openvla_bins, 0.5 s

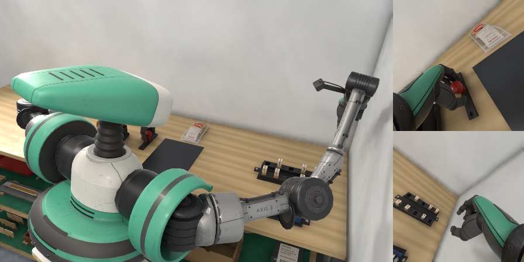R 446 -8 1020, 1 85 53, 38 -49 78, 20, tips 15 23 124, 16 72 125, 6 44 74, -10 40 66, -22 39 60. L -215 25 1454, -1 83 56, -38 51 -77, 40, tips 15 -20 124, 21 -74 125, 4 -76 125, -12 -76 122, -27 -78 109. Base. Camera 807, 2 -85 -52

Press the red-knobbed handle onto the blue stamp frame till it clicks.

128 128 128 128 128 128 53 128 128 128 128 128 128 128 128 128 128 128 128 128 128 128 128 129 128 128 128 128 83 128 124 128 128 134 128 128 133 128 128 134 128 128 133 128 128 128 128
